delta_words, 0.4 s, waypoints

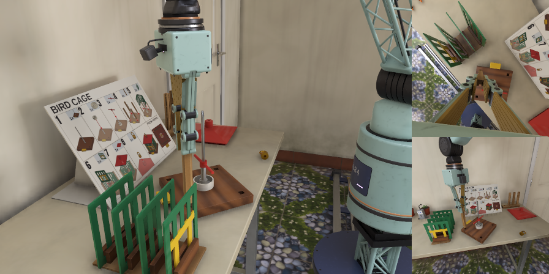R -49 277 671, 0 100 0, -41 0 91, 17. Base. Camera 475, 0 37 93, 100 1 0

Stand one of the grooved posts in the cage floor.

R left 2 down 11 away 1 tipaway 0 close 17 B500500500
